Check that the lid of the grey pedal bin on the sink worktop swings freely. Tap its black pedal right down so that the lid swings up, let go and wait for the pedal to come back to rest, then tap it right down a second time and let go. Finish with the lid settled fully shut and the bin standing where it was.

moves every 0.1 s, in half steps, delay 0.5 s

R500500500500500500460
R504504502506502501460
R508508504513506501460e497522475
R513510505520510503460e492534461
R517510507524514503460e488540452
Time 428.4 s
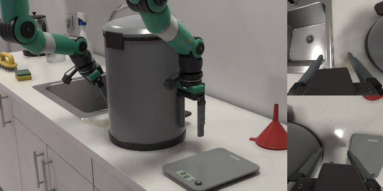C518 R531640579500600500554500416080e502536547 L461639656529588538557516419080e409561588

R522506507528514502460e486542449
R521502505529514499470e482540447
R520498503528512498500
R518496502525512497500
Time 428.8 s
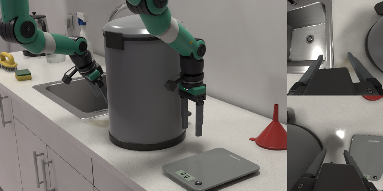C518 R532641580500600505552504415049e502537546 L461639656529588538557516419080e409561588

R514496502519508499500
hold
hold
hold
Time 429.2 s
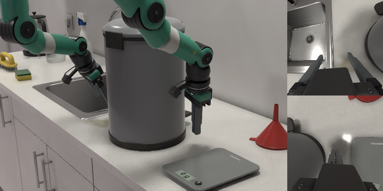C518 R536642581500598522545519413000e500545537 L461639656529588538557516419080e409561588

hold
B501499503
B503495510
B507491520
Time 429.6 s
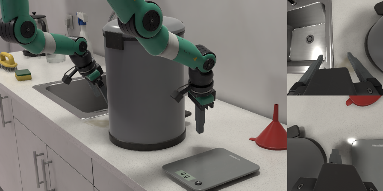C518 R538641581502595532541528413000e498548531 L461639656529588538557516419080e409561588

B510486531
B514482540
B517478549
B520474557
B522471565
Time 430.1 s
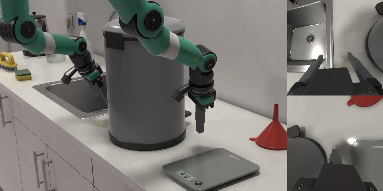C518 R539641582501595532543528414000e499548531 L460639656528588539558516420080e410561587

B524469571
B527467576
B528466579
B529465582
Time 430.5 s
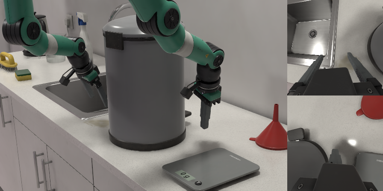C518 R543641592497595531553528420000e509548535 L456639655523588542568516428080e414561581

B529464583
B529464583
B529465581
R500500500 B528466578
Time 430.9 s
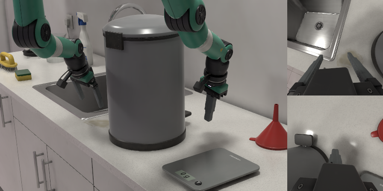C518 R548641608491595530569528433000e525548545 L449639651514588546581516444080e423561571

B526468573
B523470568
B521473562
B519476554
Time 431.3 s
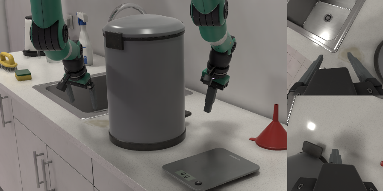C518 R549641628484595527583528452000e542548561 L443639646503588548592516466080e437561562

B516480545
B512484536
B508488527
B505493517
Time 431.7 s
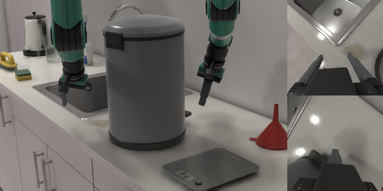C518 R546641645478595523591528470000e553548579 L438639640492588547598516486080e451561556

hold
hold
hold
hold
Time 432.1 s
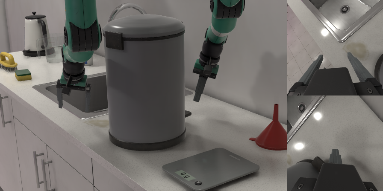C518 R542641655476595520594528482000e558548592 L436639636486588546599516498080e460561555

R500500500501500502500
R497498500504506509500
R496496498509512516500
R491494494513516522500
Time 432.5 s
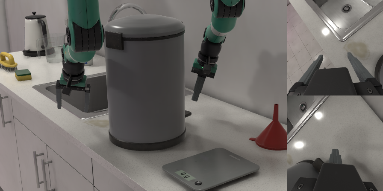C518 R541641656475595519595528484000e559548594 L435639636485588546599516500080e462561554

R485494486514518527500
R478490469515518531500
R468486451515518531500
R459484428511518529500
R451482417507514527500
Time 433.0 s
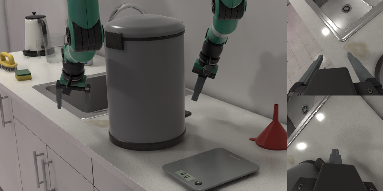C518 R541641656471593522593533481000e560550591 L435639636485588546599516500080e462561554

R457484421503510522500
R465488436500504517500
R481494462
R491496484
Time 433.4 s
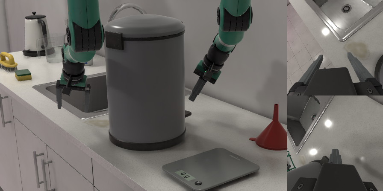C518 R537639651459584534583551475000e562557577 L435639636485588546599516500080e462561554

hold
hold
hold
R500518500
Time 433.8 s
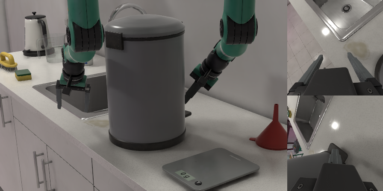C518 R530637637450577540573562471000e561560559 L435639636485588546599516500080e462561554

R500534500
R500542500
R500536500
R502530499
R503528498
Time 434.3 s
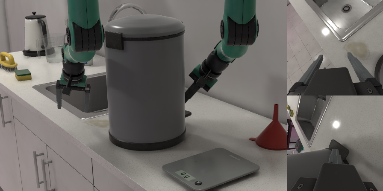C518 R529636635449576539572563471000e561561557 L435639636485588546599516500080e462561554

R502532496
R502538496
R502540496
R502538496
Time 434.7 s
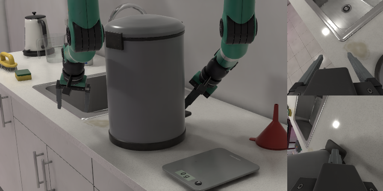C518 R529642635448576539572564471000e561560561 L435639636485588546599516500080e462561554

R502528496
R503518498
hold
hold
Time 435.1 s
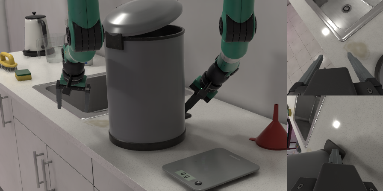C518 R529646635447575540571565471000e561560564 L435639636485588546599516500080e462561554

hold
R502486499
R502464499
R500446500
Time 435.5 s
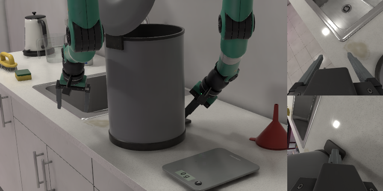C518 R528650635448575540571565471000e561559569 L435639636485588546599516500080e462561554

R498444501
R498460501
hold
hold
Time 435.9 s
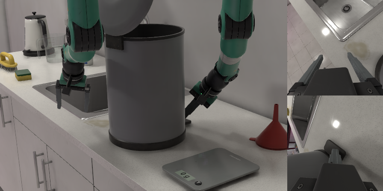C518 R529650635448576539571564471000e561559568 L435639636485588546599516500080e462561554

hold
hold
hold
hold
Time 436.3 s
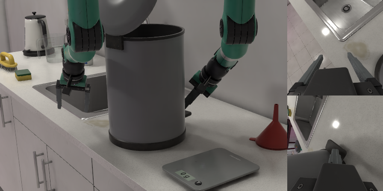C518 R529641635449576539572563471000e561560560 L435639636485588546599516500080e462561554

hold
hold
hold
hold
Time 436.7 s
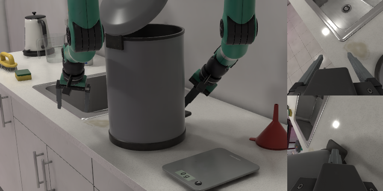C518 R529640635449576539572563471000e561560559 L435639636485588546599516500080e462561554

hold
R500514500
R500526500
R502532499
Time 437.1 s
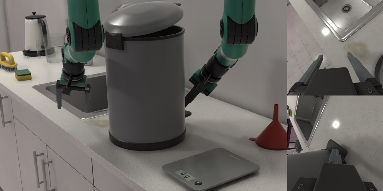C518 R529640635449576539572563471000e561560559 L435639636485588546599516500080e462561554

R503530498
R502534496
R502538496
R502540496
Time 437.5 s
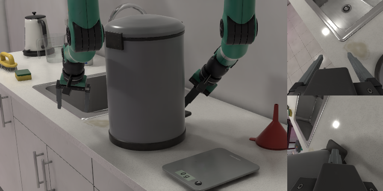C518 R529641635449576539572563471000e561560560 L435639636485588546599516500080e462561554

R502538496
R503530498
hold
hold
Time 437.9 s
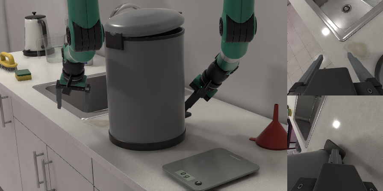C518 R528645635448575540571565471000e561560563 L435639636485588546599516500080e462561554

hold
R502486499
R503464500
R504440502500502497500
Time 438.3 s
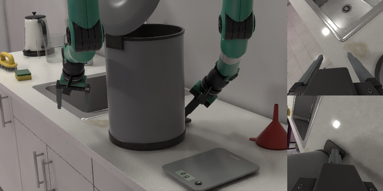C518 R528650635447575540571565471000e561559569 L435639636485588546599516500080e462561554

R506430505503504498530
R521428512509506496500
R534430517515510497540
R543434523517510496540
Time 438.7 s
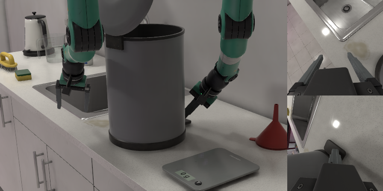C518 R528650635448576539571564471000e561559568 L435639636485588546599516500080e462561554

R542440522515510497540
R533454519512508496540
R521468512508506497528
R510484508504504499500
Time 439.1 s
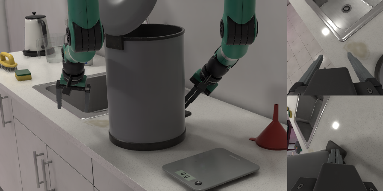C518 R530638636450576542572563471009e561561558 L435639636485588546599516500080e462561554

R504494502
hold
hold
hold
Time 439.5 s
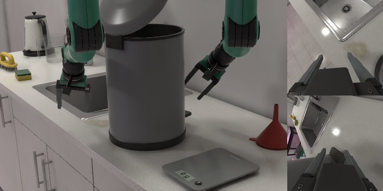C518 R538627640455573552572564472066e561561551 L435639636485588546599516500080e462561554

hold
hold
hold
hold
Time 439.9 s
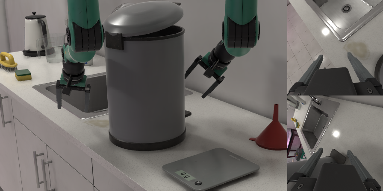C518 R539625640456572554571564472080e561561550 L435639636485588546599516500080e462561554

hold
hold
hold
hold
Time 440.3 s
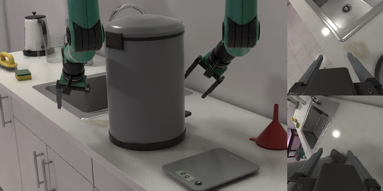C518 R539625640456572554571564472080e561561550 L435639636485588546599516500080e462561554

hold
hold
hold
hold
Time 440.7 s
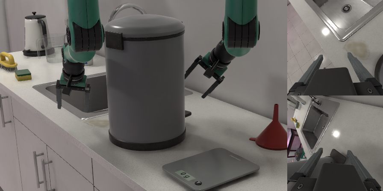C518 R539625640456572554571564472080e561561550 L435639636485588546599516500080e462561554

hold
hold
hold
hold
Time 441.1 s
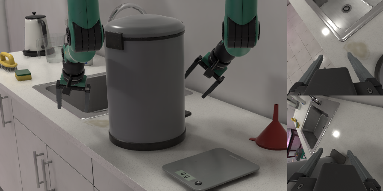C518 R539625640456572554571564472080e561561550 L435639636485588546599516500080e462561554

hold
hold
hold
hold
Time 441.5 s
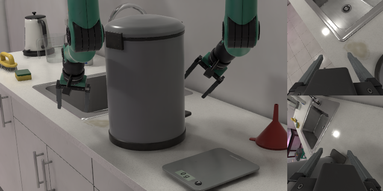C518 R539625640456572554571564472080e561561550 L435639636485588546599516500080e462561554

hold
hold
hold
hold
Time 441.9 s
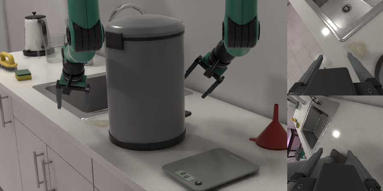C518 R539625640456572554571564472080e561561550 L435639636485588546599516500080e462561554

done
